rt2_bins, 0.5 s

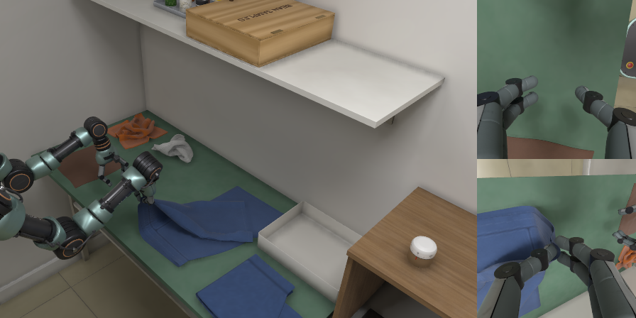R 565 -63 184, 11 43 -90, -9 90 42, 0, tips 0 -8 145, 12 6 147, -12 7 147. L 582 181 112, 15 -18 -97, -99 -8 -13, 47, tips 0 33 146, 12 -31 147, -12 -31 147. Base. Camera -13 -1192 1243, 55 61 -58, 76 -65 4

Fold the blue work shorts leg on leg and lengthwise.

0 131 98 111 118 131 130 255 128 128 128 128 128 128 128 128 128 128 128 128 128 128 128 159 128 128 128 128 128 128 128 128 128 128 128 128
